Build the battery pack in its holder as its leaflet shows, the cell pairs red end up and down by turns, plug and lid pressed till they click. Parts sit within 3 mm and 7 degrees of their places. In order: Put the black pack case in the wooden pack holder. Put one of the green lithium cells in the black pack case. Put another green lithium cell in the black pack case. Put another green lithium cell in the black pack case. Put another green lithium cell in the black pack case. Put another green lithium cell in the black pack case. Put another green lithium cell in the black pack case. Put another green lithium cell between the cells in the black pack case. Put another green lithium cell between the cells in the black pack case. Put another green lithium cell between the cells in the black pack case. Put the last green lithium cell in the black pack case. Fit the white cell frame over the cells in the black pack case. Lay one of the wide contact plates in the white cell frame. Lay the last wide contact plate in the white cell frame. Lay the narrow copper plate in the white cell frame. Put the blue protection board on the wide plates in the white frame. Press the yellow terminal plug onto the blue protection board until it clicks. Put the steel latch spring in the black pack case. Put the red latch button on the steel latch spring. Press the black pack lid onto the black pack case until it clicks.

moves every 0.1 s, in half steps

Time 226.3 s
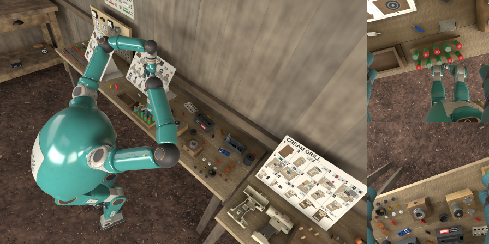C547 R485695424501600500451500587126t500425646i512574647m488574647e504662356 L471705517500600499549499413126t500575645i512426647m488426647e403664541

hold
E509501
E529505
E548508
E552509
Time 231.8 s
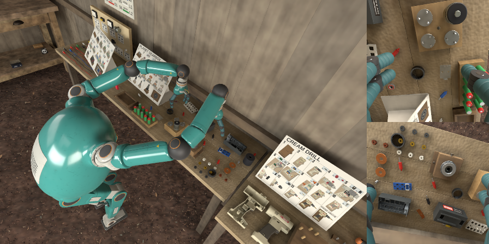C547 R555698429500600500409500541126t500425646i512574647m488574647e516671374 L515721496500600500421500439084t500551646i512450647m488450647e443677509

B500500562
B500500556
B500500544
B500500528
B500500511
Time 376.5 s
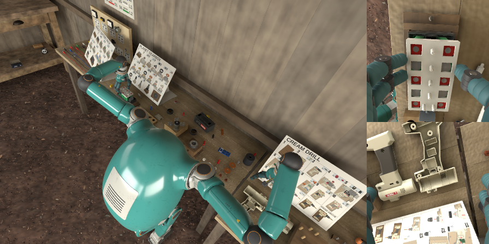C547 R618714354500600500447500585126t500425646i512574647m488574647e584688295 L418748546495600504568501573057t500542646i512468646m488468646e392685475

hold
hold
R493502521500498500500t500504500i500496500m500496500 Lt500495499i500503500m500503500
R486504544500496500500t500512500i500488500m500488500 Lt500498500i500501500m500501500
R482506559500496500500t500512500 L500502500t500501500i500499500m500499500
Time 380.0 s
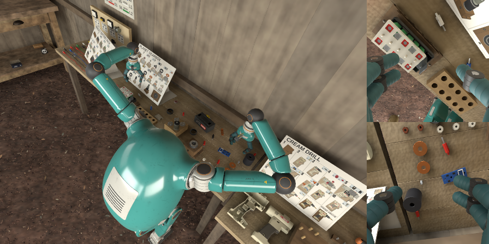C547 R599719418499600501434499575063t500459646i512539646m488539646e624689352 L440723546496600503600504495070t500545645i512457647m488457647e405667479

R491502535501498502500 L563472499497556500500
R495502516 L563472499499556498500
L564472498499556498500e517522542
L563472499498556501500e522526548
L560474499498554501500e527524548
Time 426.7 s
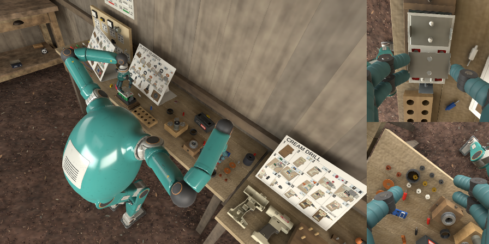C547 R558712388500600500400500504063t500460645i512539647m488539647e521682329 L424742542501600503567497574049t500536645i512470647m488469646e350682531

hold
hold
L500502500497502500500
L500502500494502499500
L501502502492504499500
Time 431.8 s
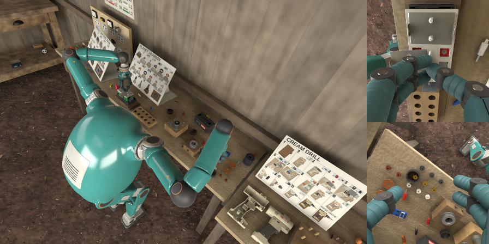C547 R558712388500600500400500504063t500460645i512539647m488539647e521682329 L425743541501599490572506570000t500507645i512497646m488497647e351684532

Lt500498499i500501499 E548476
Lm500501499 E578460
E596451
Li500502499 E592453
E568465
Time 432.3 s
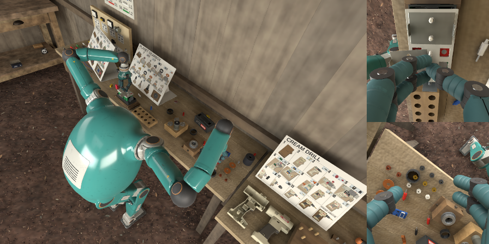C547 R558712388500600500400500504063t500460645i512539647m488539647e521682329 L425743541501599490572506570000t500507645i512497646m488497646e351684532

hold
hold
hold
hold
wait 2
L500498500
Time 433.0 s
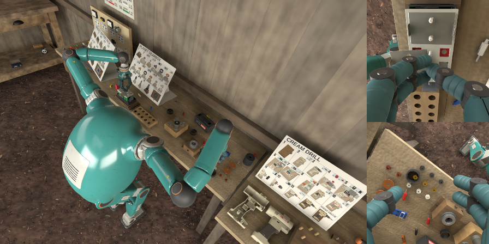C547 R558712388500600500400500504063t500460645i512539647m488539647e521682329 L425743541501599490572506570000t500507645i512497646m488497646e351684532

L500494500t500502500i500497500m500497500
L500490500t500517502i500482502m500482502
L500488500t500525502i500471502m500471502
L500488500t500531500i500468500m500469500
L498488500i500477499m500477499
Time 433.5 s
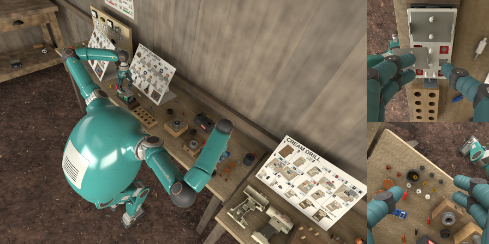C547 R558712388500600500400500504063t500460645i512539647m488539647e521682329 L425741541501599490572506570041t500530647i512472648m488472648e351683532

L498488498500498500500
L495490497502496502500
L491494495504494501500
L491494495504492501500
L491494493504492501500e493496491
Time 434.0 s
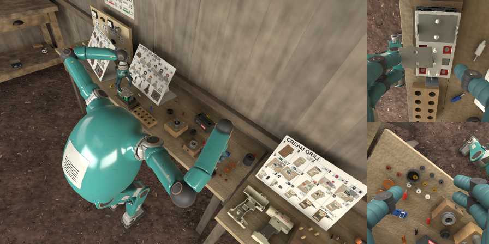C547 R558712388500600500400500504063t500460645i512539647m488539647e521682329 L423738540501600492568505573065t500542646i512459647m488459647e349681530

L489496495502494502500
L489496495502494502500
L489496493504492501500
L491494493504492501500
L491494495502492502500
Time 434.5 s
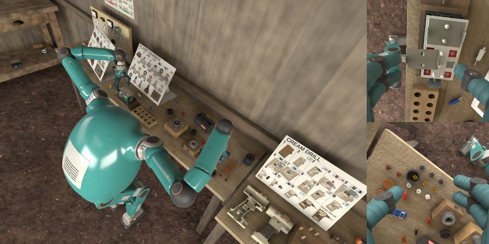C547 R558712387500600500400500504063t500460645i512539647m488539647e521682329 L420737539500600496563503578066t500542646i512459647m488459647e347679526

L489494495502492502500
L489496495504494501500
L491496495504494501500
hold
hold
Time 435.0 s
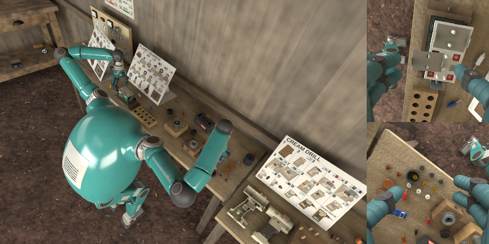C547 R558712387500600500400500504063t500460645i512539647m488539647e521682329 L418736538499600498558502581066t500542646i512459647m488459647e345677523

hold
L506512497
L511524492
L513528492
L511524494
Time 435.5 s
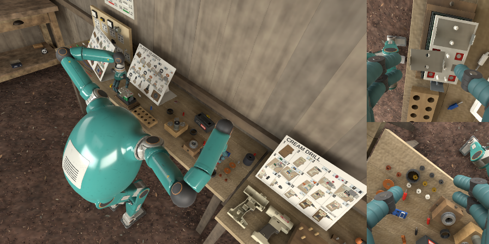C547 R558712388500600500400500504063t500460645i512539647m488539647e521682329 L420740537499600498559502581066t500542646i512459647m488459647e347679526

L506520497
L502516500
L500514500
L500516500
L500516500
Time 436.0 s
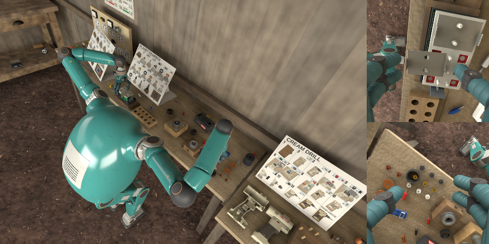C547 R558712388500600500400500504063t500460645i512539647m488539647e521682329 L421745536499600498558502581066t500542646i512459647m488459647e348679527

L500514500
hold
L500502500
hold
hold
Lt500495500i500505500m500505500
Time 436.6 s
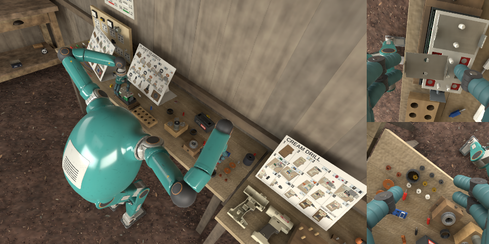C547 R558712388500600500400500504063t500460645i512539647m488539647e521682329 L421746536499600499559502581065t500542645i512459647m488459647e348679527

hold
Lt500495500i500505500m500505500
Lt500495500i500505500m500505500
Lt500495500i500505500m500505500
Lt500495500i500505500m500506500
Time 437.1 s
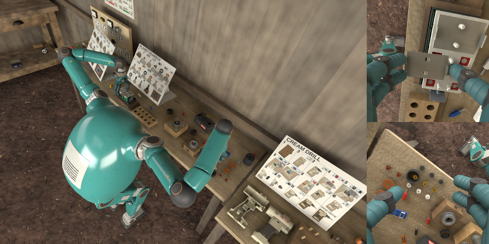C547 R558712387500600500400500504063t500460645i512539647m488539647e521682329 L421746536499600499559502581053t500536646i512466647m488466647e348679527

Lt500495500i500500499m500500499
Lt500495500i500499500
Lt500495500
Lt500498500i500503500m500504500
Lt500497499i500506499m500507499
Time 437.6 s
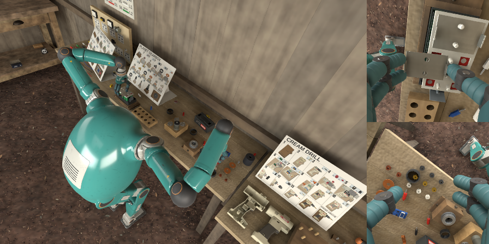C547 R558712388500600500400500504063t500460645i512539647m488539647e521682329 L421746537499600499559502581050t500533646i512465647m488466647e348679527

hold
Lt500496499
Lm500503500
Lm500502500
hold
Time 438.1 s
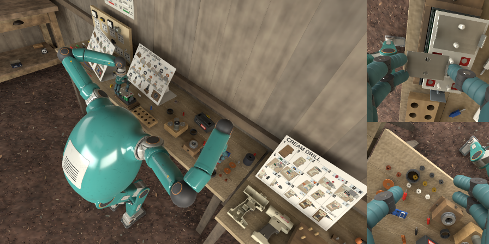C547 R558712387500600500400500504063t500460645i512539647m488539647e521682329 L421746536499600499559502581049t500533645i512467647m488468646e348679527

hold
L500494500
L500486500
L501482504500502500500
L503484506
L510492513500506498500
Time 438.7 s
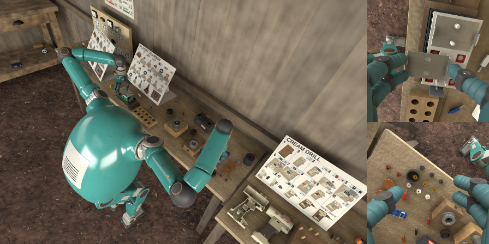C547 R558712387500600500400500504063t500460645i512539647m488539647e521682329 L421743537499600498559502581048t500533645i512467647m488468646e348679527

L513498522498510498500
L516502526498510498500
L516502524500510498500
L508500515
hold
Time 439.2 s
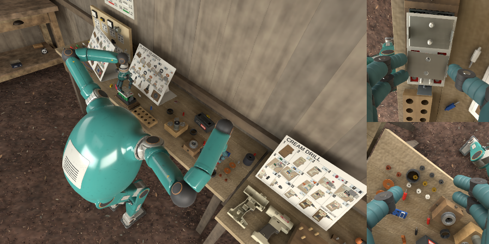C547 R558712388500600500400500504063t500460645i512539647m488539647e521682329 L424743543501600497566502575048t500533645i512467647m488468646e350683532

hold
hold
L500502500500498500500
L502504500500494500500
L502504500500494500500
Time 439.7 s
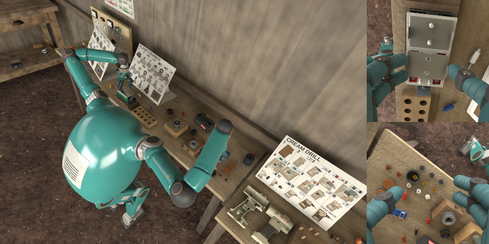C547 R558712388500600500400500504063t500460645i512539647m488539647e521682329 L425744543501600497564502577048t500533645i512467647m488468646e350683532

L500502500500496500500
hold
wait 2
L500502500
L500506500
L500508500
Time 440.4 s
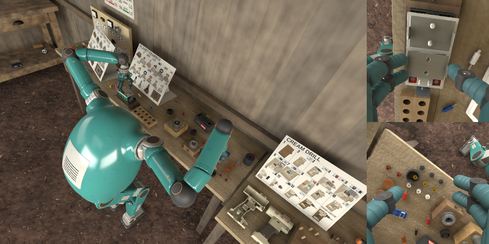C547 R558712388500600500400500504063t500460645i512539647m488539647e521682329 L424744543501600497563502578048t500533645i512467647m488468646e350683532

L502508500
L502508500
L500506500
L498504500
hold
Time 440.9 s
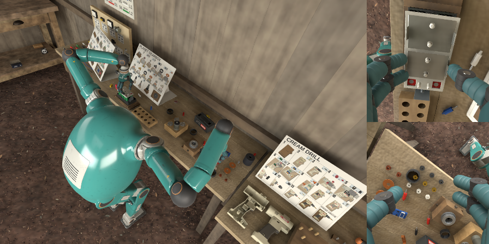C547 R558712388500600500400500504063t500460645i512539647m488539647e521682329 L425746543501600498563502578048t500533645i512467647m488468646e351683532

hold
hold
R507506523500510500500 Lt500498500i500502500m500501500
R517512550500520500500 Lt500501500i500501500m500501500
R527518575500530500500 Lt500501500i500498500m500498500
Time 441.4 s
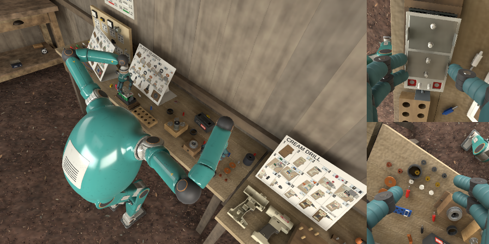C547 R561714395500600500401500515063t500460645i512539647m488539647e525681332 L424746543501600498563502578050t500534645i512467647m488468646e351683532

R533524590500538500500 L502500500t500503500i500497500m500497500
R534526596500542500500 Lt500504500i500496500m500495500
R534524600502542500500 Lt500505500i500495500m500495500
R536524600502542500500 Li500497500
R536526600502542500500 L500496500
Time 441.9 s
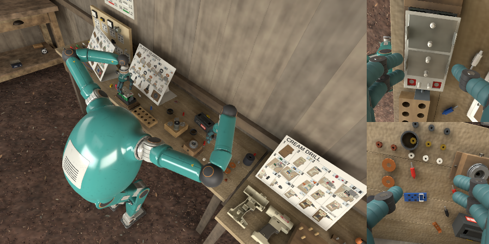C547 R571720422499600500414499551063t500460645i512539647m488539647e549685351 L425746543501600498563502578060t500539645i512461647m488462646e351684532

R534526600500542498500 L500478500
R534524600500540498500e563546600 L498456500
R536524600502540498500e546534594 L490438501
R536524598502542498500e536530596 L478430503
R534524598502542500500e526518595 L464440505
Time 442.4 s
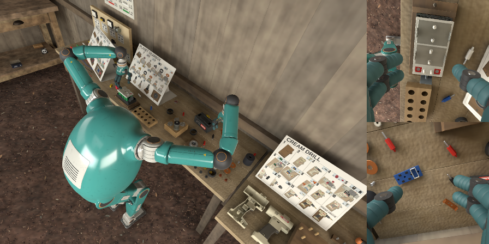C547 R581727449499600501441499581063t500460645i512539647m488539647e565697379 L421732543501600498563501578061t500540645i512461647m488462646e349681529

R534524600502542500500e515506593 L452456505e468472448
R536524600502542498500e507496592 L444466506
R536526598502542498500e501498591 L442468506502500500500
R536534594502542498500 L442468506
R534548584502544498500 L442468506
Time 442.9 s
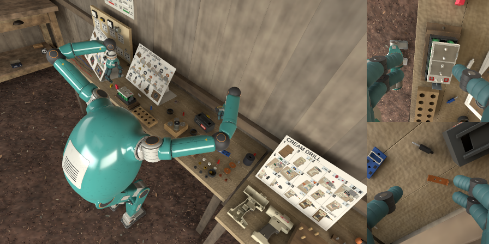C547 R590736476499600501477499597063t500460645i512539647m488539647e567698405 L406722545501600499563500578061t500540645i512461647m488462646e340675513

R525568563502544500500 L443470508
R516586538502540500500 L443470508500500502500
R509578519502528498500 L442468506
R505556507502516498500 L444468506502500502500
R502528502502506500500 L452474505
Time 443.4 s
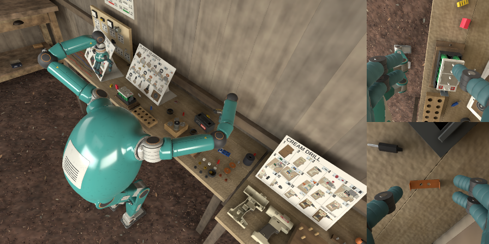C547 R593754484500600501505499600063t500460645i512539647m488539647e567707414 L390713546500600500563500578061t500540645i512461647m488462646e335673500

L462482503
R500500500 L478490503
hold
hold
hold
hold
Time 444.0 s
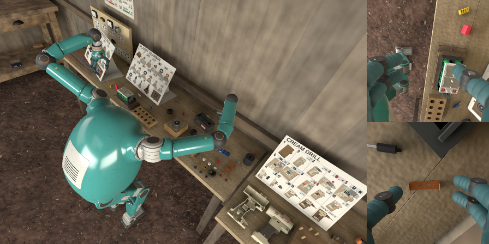C547 R593754484500600502504498600063t500460645i512539647m488539647e567707414 L386711547500600500563500578061t500540645i512461647m488462646e334673497

hold
R512514496
R521528491
R521532491
R515528494
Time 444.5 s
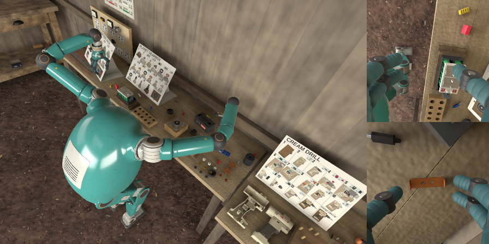C547 R597759483500600502504498600063t500460645i512539647m488539647e567710413 L387711547500600500563500578061t500540645i512461647m488462646e334673497

R508526497
R504524499
R500524500
R500522500
R500512500
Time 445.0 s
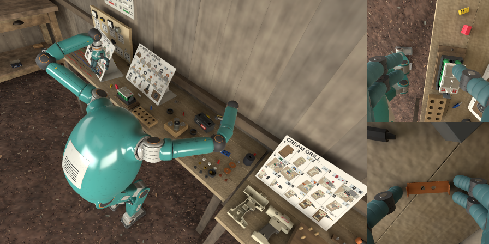C547 R597765483500600502504498600063t500459645i512539647m488539647e567713413 L386711547500600500563500578061t500540645i512461647m488462646e334673497

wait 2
Rt500504500i500496500m500496500
Rt500505500i500495500m500495500
Ri500495500m500495500
Rt500505500i500495500m500495500
Rt500505500i500495500m500495500
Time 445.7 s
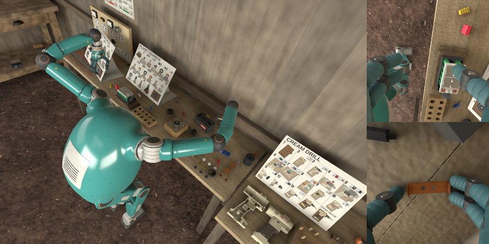C547 R597765482500600501504499600056t500461645i512534647m488534647e567713413 L386711547500600500563500578061t500540645i512461647m488462646e334673497

Rt500505500i500495500m500495500
Rt500499500i500495500m500495500
Rt500499500i500495500m500495500
Rt500501500i500499500m500499500
Rt500505500i500499500m500499500
R500500500t500506499m500499499
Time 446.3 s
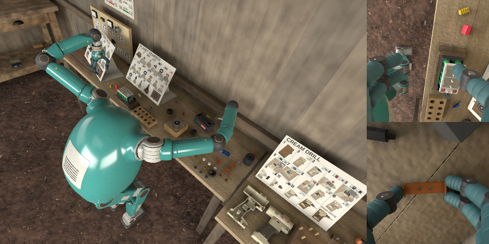C547 R597765482500600501504499600050t500462645i512529647m488529647e567713413 L386711547500600500563500578061t500540645i512461647m488462646e334673498

R498480500500496500500t500506499i500498499m500498499e500484500
R496452501500492500500t500506499i500497499m500497499e497470496
R488420502502476500500t500505500i500496499 Le496502503
R478404503500462500500
R474400502498454500500
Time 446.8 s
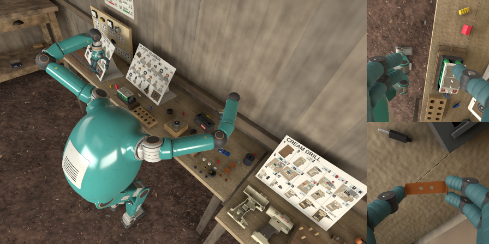C547 R594747483500600502483498598049t500464645i512530647m488529646e567705414 L386711547500600500563500578061t500540645i512461647m488462646e334673498

R470402504500452500500
R458424504500456500500
R446450504498458498500
R436476507498462500500
R430492508500468500500e499484492 Le500500498
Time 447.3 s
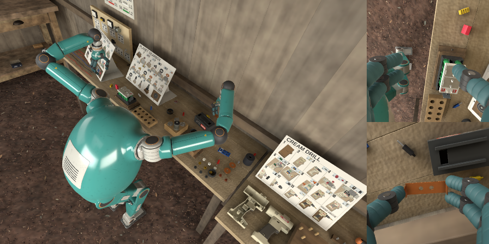C547 R580732484500600501445499584049t500464646i512530647m488529646e566698414 L386711547500600500563500578061t500540645i512461647m488462646e334673498

R428502506498470500500e498482488
R428500506498468502500e498488498
R428502506500468502500e499494504
R430502506500470502500
R430498506500470502500
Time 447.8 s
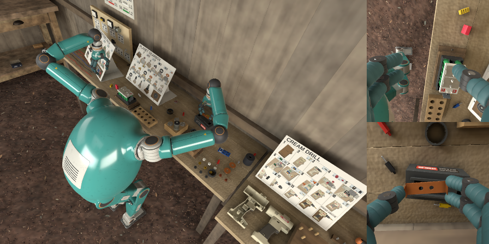C547 R560732486500600501423499564049t500464646i512530647m488529646e565695413 L387711547500600500563500578061t500540645i512461647m488462646e334673498

R428498508500468502500
R428502508498468500500
R428502506498468500500
R428500506500468502500e491482520
R430500506500468502500e490478518
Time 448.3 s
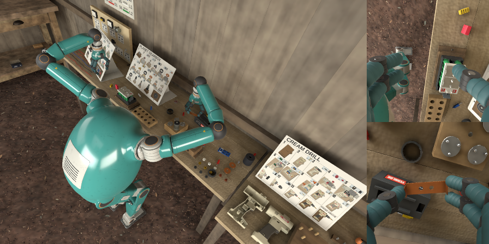C547 R541732488500600500407500538049t500464646i512530647m488529646e564694419 L387711547500600500563500578061t500540645i512461647m488462646e334673498

R430498506500470500500e490488526
R428500506500470502500e488492530
R430500506500468502500
R430500506500468500500
R428500506498468500500
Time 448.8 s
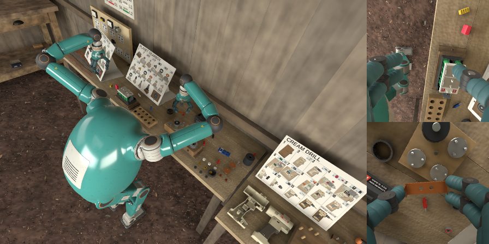C547 R521732490500600500400500509049t500464646i512530647m488529646e560692427 L387711547500600500563500578061t500540645i512461647m488462646e334673498

R430500508498468502500
R430500508500470502500
R430500506500470502500
R428500506500468502500
R428500506500468500500
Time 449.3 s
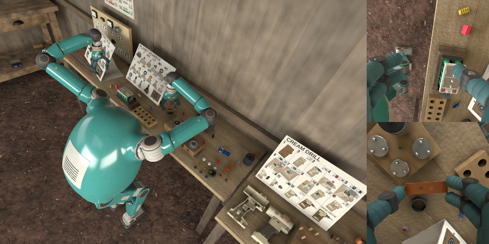C547 R502732492499600499402499479049t500464646i512530647m488529646e554692439 L387711547500600500563500578061t500540645i512461647m488462646e334673498

R430500506500468500500
R430500506500468502500e467494541
R430500506500470502500e464492542
R430500508500470502500e458494544
R430500508500468502500
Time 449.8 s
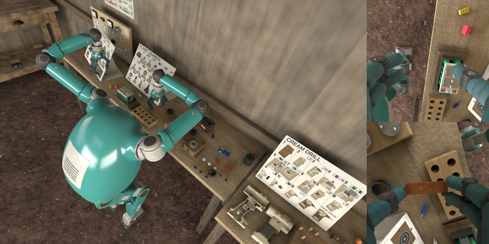C547 R482733494499600499413498451049t500464646i512530647m488529646e544690451 L386712547500600500563500578061t500540645i512461647m488462646e334673498

R430500506500468500500
R430498506502468500500
R430500506500470502500
R440500506500474502500
R454500505500480500500
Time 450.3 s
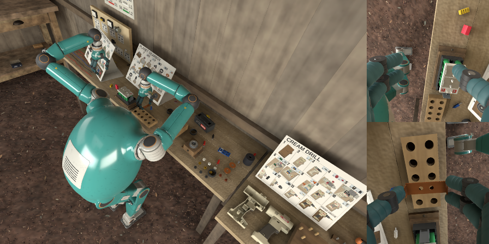C547 R464732495499600499430498429049t500464646i512530647m488529646e531690462 L386711547500600500563500578061t500540645i512461647m488462646e334673498

R474500502500488500500
hold
hold
hold
hold
hold
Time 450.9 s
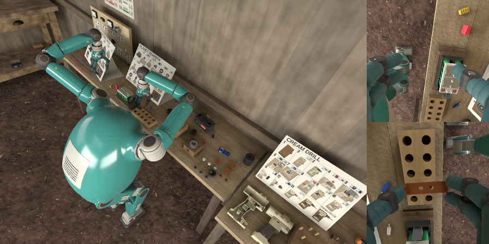C547 R462732495499600499432498426049t500464646i512530647m488529646e528690464 L386711547500600500563500578061t500540645i512461647m488462646e334673498

B500503500
B501507500
B502513500
B503518500
B504523500
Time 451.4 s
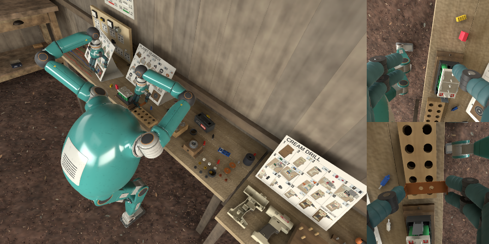C547 R458732500499600499432498426049t500464646i512530647m488529646e525690468 L383711552500600500563500578061t500540645i512461647m488462646e331673502

B505527501
B505530501
B505532500
B506534500
B506536500
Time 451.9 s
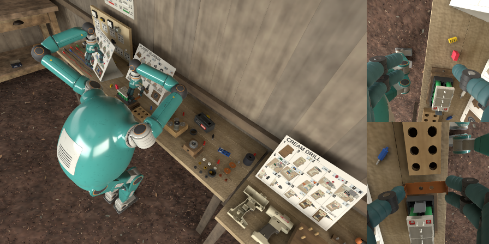C547 R447732514499600499432498426049t500464646i512530647m488529646e515690481 L371711566500600500562500578061t500540645i512461647m488462646e320673515

B506536500
B506535501
B506534501
B506533500
B505530500
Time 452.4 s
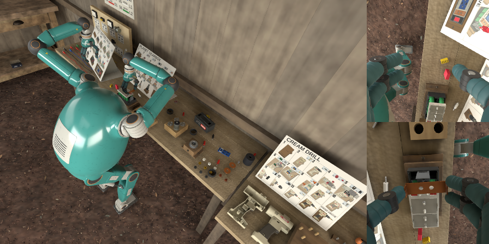C547 R435732530499600499433498426049t500464646i512530647m488529646e503690497 L359711581500600500562500578061t500540645i512461647m488462646e308673530

B504526500
B503522500
R502500498 B503517500
B502512501
B501507500
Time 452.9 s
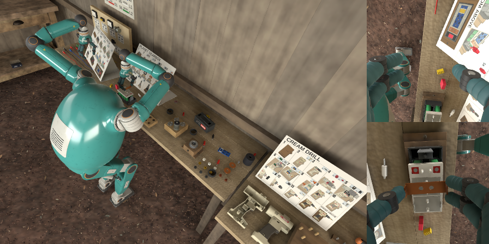C547 R429732538499600498433498426049t500464646i512530647m488529646e496690506 L353712589500600500562500578061t500540645i512461647m488462646e301673539

hold
hold
hold
hold
hold
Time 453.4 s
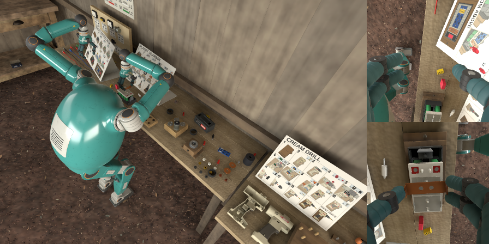C547 R429732538499600499433498426049t500464646i512530647m488529646e495690506 L353711589500600500562500578061t500540645i512461647m488462646e301673540

R502518498495500497500
R505534493493500493500
R507538493493502493500
R507532495493502495500
R504520497495500497500
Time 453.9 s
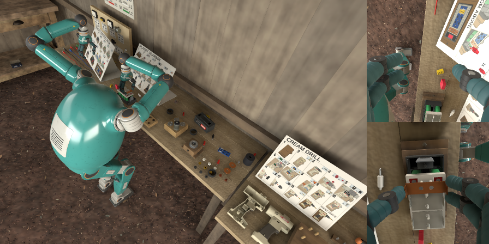C547 R430740536504600493432497427049t500464646i512530647m488529646e495694507 L353711589500600500562500578061t500540645i512461647m488462646e301673540

hold
hold
hold
R500504500500500498500
R498508500499502496500
R498508500
